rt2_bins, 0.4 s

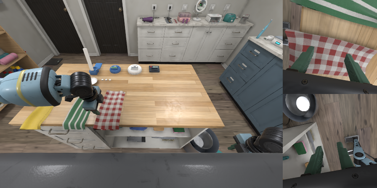R 240 -459 819, -1 -1 -100, -100 0 1, 31. L 446 232 923, 17 5 -98, 99 0 17, 68. Base. Head 0 50. Camera 147 0 1387, 64 0 -77, 0 -100 0

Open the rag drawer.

0 128 128 128 128 128 128 182 100 177 134 137 104 131 124 128 128 128 128 128
